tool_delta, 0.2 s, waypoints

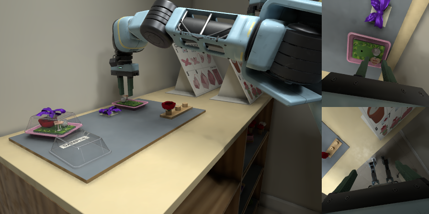R 371 -39 835, 0 100 0, 90 0 43, 110. L -147 193 885, 1 100 1, -85 0 52, 36. Base. Camera 259, 0 28 96, 100 1 0

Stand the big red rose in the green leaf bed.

R500500500 L500497487501500500520 B500500500
